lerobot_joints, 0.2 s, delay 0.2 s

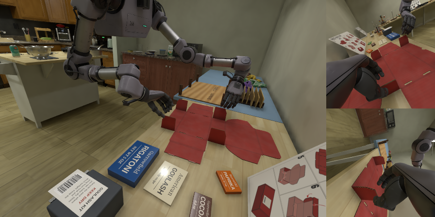R joints -35 -2 135 48 -67 -109, 299 -130 913, 64 12 -76, 0 99 15, 30, tips 15 25 124, 22 69 126, 5 70 125, -13 70 122, -33 71 109. L joints 45 -3 48 40 -101 -79, 564 125 923, -21 -7 -97, 0 100 -7, 31, tips 15 -24 125, 22 -69 126, 5 -70 126, -13 -70 122, -33 -71 109. Torso joints 554. Base. Camera 504 -727 1241, -30 85 -44, 93 37 7
{"right_j1.pos": -34.9, "right_j2.pos": -2.4, "right_j3.pos": 135.0, "right_j4.pos": 48.0, "right_j5.pos": -66.7, "right_j6.pos": -109.3, "right_grip.pos": 31, "right_thumb_x.pos": 14.5, "right_thumb_y.pos": 24.5, "right_thumb_z.pos": 124.0, "right_index_x.pos": 22.5, "right_index_y.pos": 69.3, "right_index_z.pos": 125.6, "right_middle_x.pos": 5.0, "right_middle_y.pos": 69.5, "right_middle_z.pos": 125.0, "right_ring_x.pos": -12.8, "right_ring_y.pos": 69.6, "right_ring_z.pos": 121.8, "right_little_x.pos": -33.1, "right_little_y.pos": 70.9, "right_little_z.pos": 109.3, "left_j1.pos": 45.5, "left_j2.pos": -2.7, "left_j3.pos": 47.9, "left_j4.pos": 40.4, "left_j5.pos": -101.2, "left_j6.pos": -79.0, "left_grip.pos": 32, "left_thumb_x.pos": 14.6, "left_thumb_y.pos": -23.9, "left_thumb_z.pos": 124.9, "left_index_x.pos": 22.5, "left_index_y.pos": -69.2, "left_index_z.pos": 125.5, "left_middle_x.pos": 5.0, "left_middle_y.pos": -69.9, "left_middle_z.pos": 125.6, "left_ring_x.pos": -12.9, "left_ring_y.pos": -70.4, "left_ring_z.pos": 121.8, "left_little_x.pos": -33.1, "left_little_y.pos": -70.9, "left_little_z.pos": 109.3, "t1.pos": 553.8, "forward.pos": 0.0, "left.pos": 0.0, "turn_left.pos": 0.0}

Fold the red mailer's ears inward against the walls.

{"right_j1.pos": -30.5, "right_j2.pos": -3.8, "right_j3.pos": 127.9, "right_j4.pos": 47.8, "right_j5.pos": -65.1, "right_j6.pos": -111.8, "right_grip.pos": 22, "right_thumb_x.pos": 14.5, "right_thumb_y.pos": 28.5, "right_thumb_z.pos": 124.0, "right_index_x.pos": 21.5, "right_index_y.pos": 63.3, "right_index_z.pos": 125.6, "right_middle_x.pos": 5.0, "right_middle_y.pos": 65.4, "right_middle_z.pos": 125.0, "right_ring_x.pos": -12.8, "right_ring_y.pos": 64.4, "right_ring_z.pos": 121.8, "right_little_x.pos": -32.1, "right_little_y.pos": 65.9, "right_little_z.pos": 109.3, "left_j1.pos": 45.8, "left_j2.pos": -3.0, "left_j3.pos": 40.6, "left_j4.pos": 39.4, "left_j5.pos": -95.6, "left_j6.pos": -83.4, "left_grip.pos": 19, "left_thumb_x.pos": 14.6, "left_thumb_y.pos": -30.9, "left_thumb_z.pos": 124.9, "left_index_x.pos": 21.5, "left_index_y.pos": -63.2, "left_index_z.pos": 125.5, "left_middle_x.pos": 5.0, "left_middle_y.pos": -63.9, "left_middle_z.pos": 125.6, "left_ring_x.pos": -12.8, "left_ring_y.pos": -65.2, "left_ring_z.pos": 121.8, "left_little_x.pos": -32.1, "left_little_y.pos": -65.9, "left_little_z.pos": 109.3, "t1.pos": 553.8, "forward.pos": -0.1, "left.pos": 0.0, "turn_left.pos": 0.0}
